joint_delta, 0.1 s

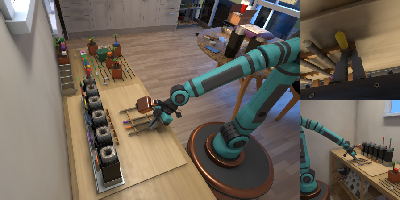R joints -4 -10 132 22 26 -34, 608 72 797, 53 20 -82, -35 94 0, 10. Camera 696 626 1490, -9 -74 -67, -100 5 8

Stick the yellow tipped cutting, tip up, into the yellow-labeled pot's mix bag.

R500493492489514512499
